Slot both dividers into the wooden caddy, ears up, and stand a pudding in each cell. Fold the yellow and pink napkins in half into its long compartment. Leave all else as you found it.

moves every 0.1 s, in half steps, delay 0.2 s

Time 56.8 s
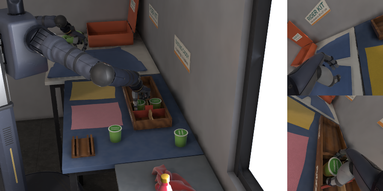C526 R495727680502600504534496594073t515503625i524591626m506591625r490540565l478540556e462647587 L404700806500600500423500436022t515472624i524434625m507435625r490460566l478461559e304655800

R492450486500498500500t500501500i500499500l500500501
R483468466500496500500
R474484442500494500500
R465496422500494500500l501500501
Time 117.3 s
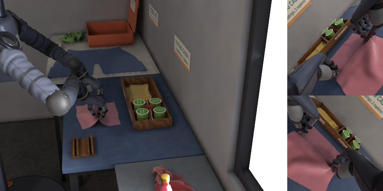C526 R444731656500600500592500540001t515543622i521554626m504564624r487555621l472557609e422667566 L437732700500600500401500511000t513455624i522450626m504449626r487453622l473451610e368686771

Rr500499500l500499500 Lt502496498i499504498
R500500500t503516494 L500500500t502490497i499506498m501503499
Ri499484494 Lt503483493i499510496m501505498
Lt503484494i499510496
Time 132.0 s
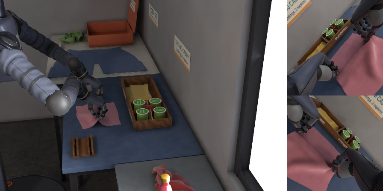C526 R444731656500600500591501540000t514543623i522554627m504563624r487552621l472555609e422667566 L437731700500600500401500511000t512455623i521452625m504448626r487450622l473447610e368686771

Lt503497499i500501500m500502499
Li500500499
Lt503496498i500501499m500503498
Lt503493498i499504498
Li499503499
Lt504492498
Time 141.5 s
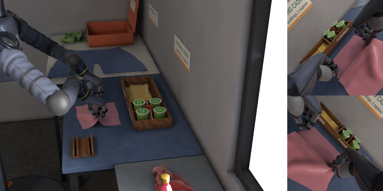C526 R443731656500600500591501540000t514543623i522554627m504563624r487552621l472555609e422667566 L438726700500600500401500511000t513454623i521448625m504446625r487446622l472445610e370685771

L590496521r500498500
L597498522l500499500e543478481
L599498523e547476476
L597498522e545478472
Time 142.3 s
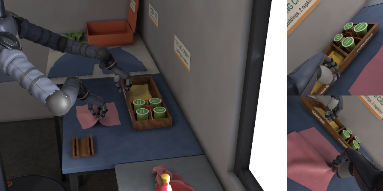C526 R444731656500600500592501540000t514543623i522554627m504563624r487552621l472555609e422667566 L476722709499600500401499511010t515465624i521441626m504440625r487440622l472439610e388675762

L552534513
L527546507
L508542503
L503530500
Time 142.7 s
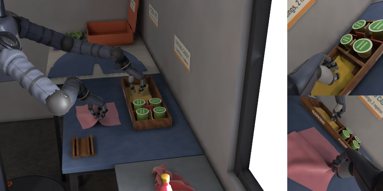C526 R444731656499600500592501540000t514543623i522554627m504563624r487552621l472555609e422667566 L492726713499600500401499511010t515465624i521441626m504440625r487440622l472439610e397672752

L500516500
hold
hold
hold
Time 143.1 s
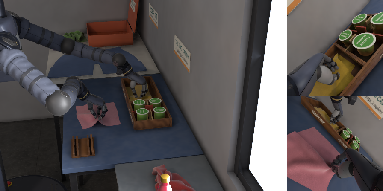C526 R444731656500600500591501540000t514543623i522554627m504563624r487552621l472555609e422667566 L494733713499600500401499511010t515465624i521441626m504440625r487440622l472439610e397674749

L500508500
L500514500
L500516500
L500514500
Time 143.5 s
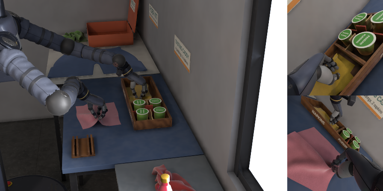C526 R444731656500600500591501540000t514543623i522554627m504563624r487552621l472555609e422667566 L493734714500600500401500511010t515465624i521441626m504440625r487440622l472439610e397675749

hold
L500502500
hold
hold
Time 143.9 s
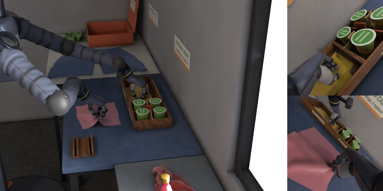C526 R444731656500600500591501540000t514543623i522554627m504563624r487552621l472555609e422667566 L494736714500600500401500511010t515465624i521441626m504440625r487440622l472439610e397676748

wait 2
L499502499
L499504499
L500506500
L499506501
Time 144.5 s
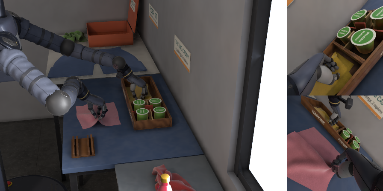C526 R444731656500600500591501540000t514543623i522554627m504563624r487552621l472555609e422667566 L493737713500600500401500511010t515465624i521441626m504440625r487440622l472439610e397676748

L499506501i500499500
hold
Li500498500
hold
L497506500
L500506494
L500506489
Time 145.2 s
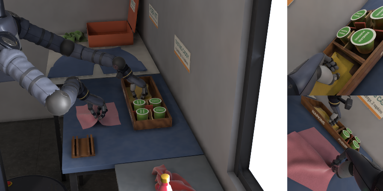C526 R443731656500600500591501540000t514543623i522554627m504563624r487552621l472555609e422667566 L494737713500600500401500511010t515466624i521441625m504441625r487440622l472439610e397676748

L502506484t500500501i500498501
L500506486
L500506492
Lt501501500
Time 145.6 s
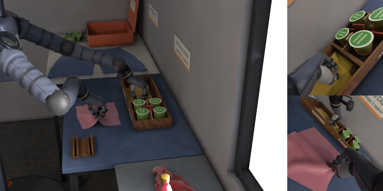C526 R443731656500600500591501540000t514543623i522554627m504563624r487552621l472555609e422667566 L494737711500600500401500511010t514465624i521441625m504441625r487440622l472439610e397676746

hold
Li501498501
hold
Lt501505500i501494501m500496500r500496500l500496500
L499498499t501515500i500483500m500488500r500491500l500491500
L497484500t501520499i500478499m500487500r500486500l499486500
L501464501i500482499m500490500r500490500l500490500
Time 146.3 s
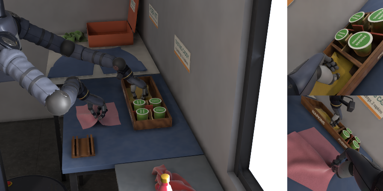C526 R443731656500600500591500540000t514543623i522554627m504563624r487552621l472555609e422667566 L494737710500600500401500511011t515466624i521441625m504440625r487439622l472438610e398676745

L500448500t500504500i500497500r500494500l500494499
L487452496500496500500t499498500i500504500
L473466493500488500500
L459482487500480500500t500498500i500503500
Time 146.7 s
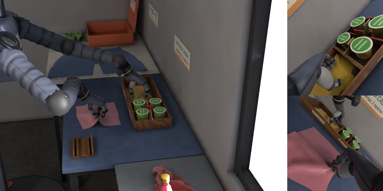C526 R444731656499600500591501540000t514543623i522554627m504563624r487552621l472555609e422667566 L494730710500600500401500511047t516485624i521420625m504426625r487426622l472425609e398674748

L449496483501474501500
L445502478501472501500
L448506481500472500500e483520506
L463518488499482501500
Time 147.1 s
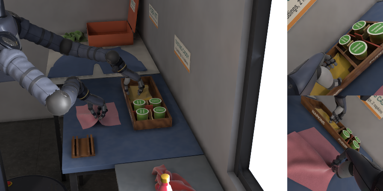C526 R444731656499600500591501540000t514543623i522554627m504563624r487552621l472555609e422667566 L486725707500600500400500497041t515481624i521425625m504426625r487425622l472424609e394677752

L480532494
L493532496
L497526497500500500500
hold
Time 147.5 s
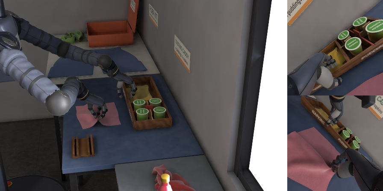C526 R443731656500600500591501540000t514543623i522554627m504563624r487552621l472555609e422667566 L478728705500600500401500483041t515481624i521426625m504426625r487425622l472424609e391681752

L500504500
hold
hold
hold
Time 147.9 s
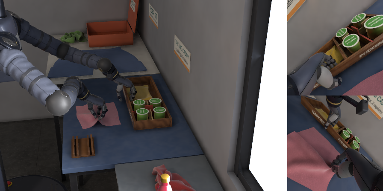C526 R444731656500600500591501540000t514543623i522554627m504563624r487552621l472555609e422667566 L477733704500600500401500483041t515481624i521426625m504426625r487425622l472424609e390682752

hold
hold
R499500499
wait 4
L500508500
L499516501
L499518501
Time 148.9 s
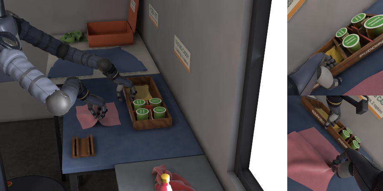C526 R443731656500600500591501540000t514543623i522554627m504563624r487552621l472555609e422667566 L477733704500600500401500483041t515481624i521426625m504426625r487425622l472424609e390682752

L501516501501498499500
L500510500
L500504500500500500500
hold
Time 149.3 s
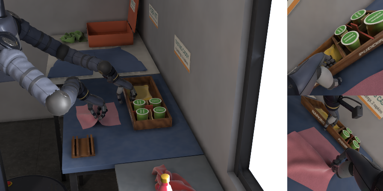C526 R443731656500600500591501540000t514543623i522554627m504563624r487552621l472555609e422667566 L477736704500600500402500483041t515481624i521426625m504426625r487425622l472424609e389684751

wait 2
L500500500
L500504500
hold
L499504499
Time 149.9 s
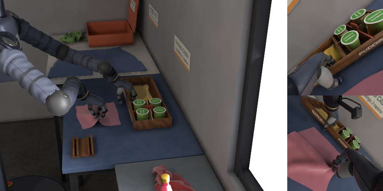C526 R443731656500600500591501540000t514543623i522554627m504563624r487552621l472555609e422667566 L477737704500600500402500483041t515481624i521426625m504426625r487425622l472424609e389684750

hold
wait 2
L500506494
L503506489m501499500
L504504484i499500501m501499501
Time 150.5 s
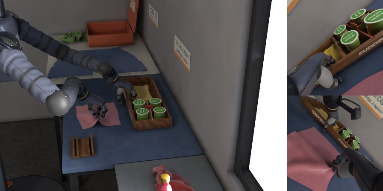C526 R443731656500600500591501540000t514543623i522554627m504563624r487552621l472555609e422667566 L477737704500600500402500482040t515481624i521426625m504426625r487425622l472424609e389684750

L507504482
L507506482m500499501
L506506480
L504506482i501499500
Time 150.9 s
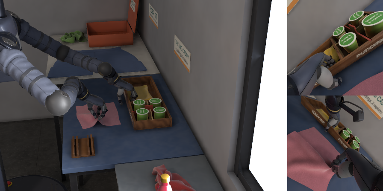C526 R443731656500600500591501540000t514543623i522554627m504563624r487552621l472555609e422667566 L479737701501600500402501482040t515481624i520426626m505426625r487425622l472424609e391684748

L504508484i501499500
hold
Li501498500
hold
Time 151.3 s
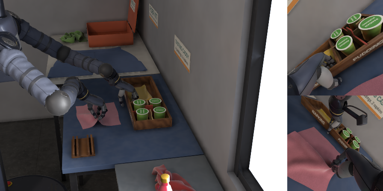C526 R443731656500600500591500540000t514543623i522554627m504563624r487552621l472555609e422667566 L480737698501600501402501482040t515481624i520427626m504426625r487425622l472424609e392684744

Lm499498500
hold
L499504499t500503500i501494500m499494500r500496500l501496500
L500496500m500494500
L500482500i500494500m500494500
L500460500i500499500m500499500
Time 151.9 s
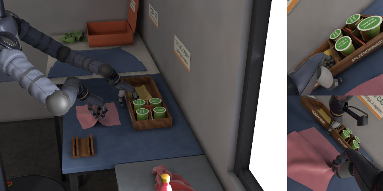C526 R443731656500600500591501540000t514543623i522554627m504563624r487552621l472555609e422667566 L480737697501600500402501483045t515483624i521423625m503422625r487423622l473421609e392684744

L497444500i499501500m500502500
L487448501500502500500i499502500
L473462501500504500500
L449482502500510503500i500501500e480502539
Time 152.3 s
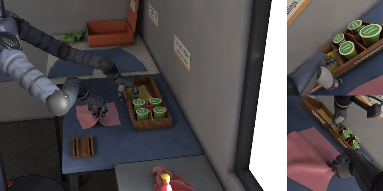C526 R443731656500600500591501540000t514543623i522554627m504563624r487552621l472555609e422667566 L480728697500600500402500483049t515484624i521420625m504421625r487422622l473420609e393682746

L429496505500514503500e466508551
L417502506500516500500e454514553
L412504505499516501500e450514552
L411504506500516503500e451510550
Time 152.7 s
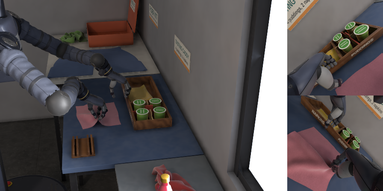C526 R443731656499600500591501540000t514543623i522554627m504563624r487552621l472555609e422667566 L469724698500600500401500489048t515484624i521421625m504421625r487422622l473420609e389682754

L412504505500518503500e452506548
L414506504500518503500e450506543
L419508504499516501500e453504538
L439522504499510501500e460506528
